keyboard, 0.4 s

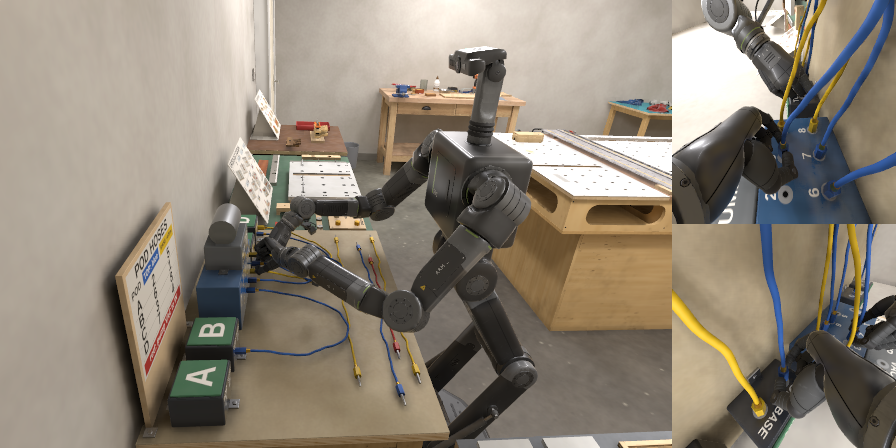R -228 746 1284, -84 54 10, 12 35 -93, 8, tips 19 30 108, 18 60 109, 7 46 62, -10 43 56, -22 42 50. L -214 686 1128, -84 54 9, 5 25 -97, 7, tips 20 -31 107, 18 -61 108, 6 -45 63, -10 -43 56, -22 -42 51. Base. Camera 784, 2 43 90, 100 -5 0

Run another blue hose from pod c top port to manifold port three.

R> d1 w1 z2 thumb -1 -1 -1 index -1 3 -1 middle 0 -2 7 ring 0 -4 5 little 0 -2 5 L> r2 z2 thumb -1 0 0 index 0 -1 0 middle 0 1 6 ring 0 3 5 little 1 1 3
